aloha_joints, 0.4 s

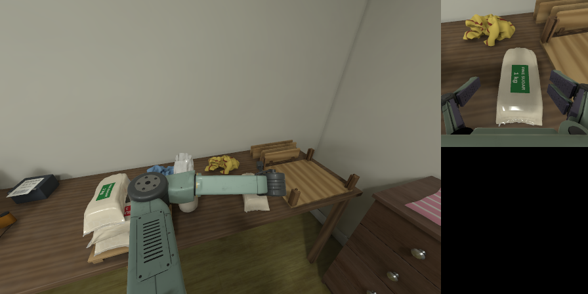R joints -10 95 92 117 136 87 -92, 698 -378 103, 73 -21 -65, -29 -96 -1, 120. Torso joints 601. Base. Camera 241 -34 598, 81 -32 -48, -37 -93 0
[-0.180, 1.654, 1.614, 2.037, 2.379, 1.519, -1.614, 1.00, 0.601, 0.000, 0.000, 0.000]

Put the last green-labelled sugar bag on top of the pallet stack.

[-0.151, 1.622, 1.652, 1.980, 2.425, 1.461, -1.591, 1.00, 0.601, 0.000, 0.000, 0.000]
